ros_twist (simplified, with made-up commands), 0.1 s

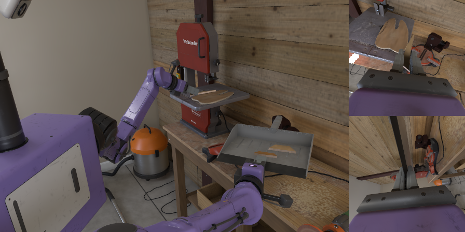R 506 381 271, 17 99 -2, -1 -1 -100, 8. L 196 846 334, 54 69 -48, 79 -62 0, 21. Camera 518 -371 714, -31 88 -37, 95 30 -7

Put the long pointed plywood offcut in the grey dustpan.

right_twist: {linear: {x: 0.000, y: 0.000, z: 0.000}, angular: {x: 0.00, y: 0.00, z: 0.00}}
right_gripper: {position: 0.001}
left_twist: {linear: {x: 0.169, y: -0.179, z: 0.035}, angular: {x: -0.08, y: -0.04, z: -0.44}}
left_gripper: {position: 0.018}
